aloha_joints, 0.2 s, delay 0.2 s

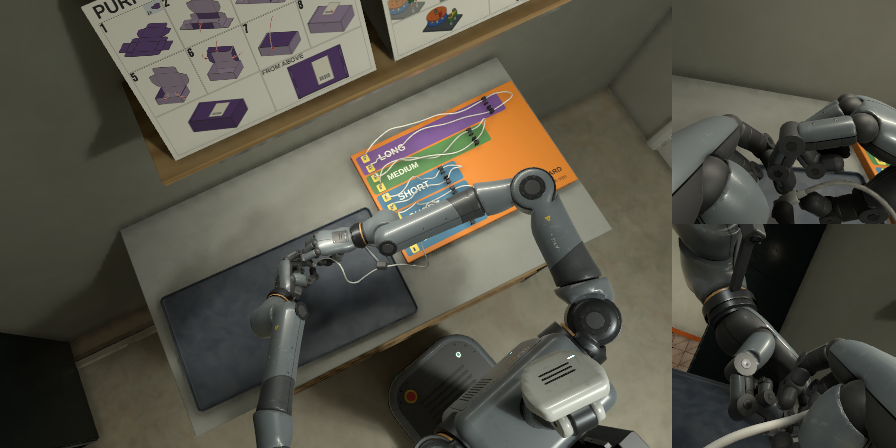R joints 86 43 -93 97 138 7 -29, 603 132 156, 13 63 -77, 53 61 59, 9, tips 17 29 108, 25 64 109, 6 44 75, -13 40 66. L joints 84 77 -98 106 131 -18 31, 600 134 144, -19 -75 -64, -98 10 17, 0, tips 17 -34 107, 25 -56 109, 6 -45 64, -13 -42 57. Torso joints 649. Base. Camera 286 218 1508, 25 -14 -96, -63 -77 -5
[1.468, 1.343, -1.703, 1.854, 2.285, -0.312, 0.533, 0.00, 0.017, -0.034, 0.107, 0.025, -0.056, 0.109, 0.006, -0.045, 0.064, -0.013, -0.042, 0.057, 1.494, 0.759, -1.616, 1.689, 2.401, 0.127, -0.512, 0.09, 0.017, 0.029, 0.108, 0.025, 0.064, 0.109, 0.006, 0.044, 0.075, -0.013, 0.040, 0.066, 0.649, 0.000, 0.000, 0.000]

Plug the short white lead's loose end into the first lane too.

[1.466, 1.344, -1.700, 1.854, 2.287, -0.313, 0.531, 0.00, 0.019, -0.045, 0.103, 0.024, -0.045, 0.102, 0.006, -0.045, 0.064, -0.013, -0.041, 0.057, 1.476, 0.750, -1.600, 1.675, 2.382, 0.112, -0.511, 0.03, 0.018, 0.030, 0.108, 0.025, 0.057, 0.109, 0.006, 0.044, 0.075, -0.013, 0.040, 0.067, 0.649, 0.000, 0.000, 0.000]
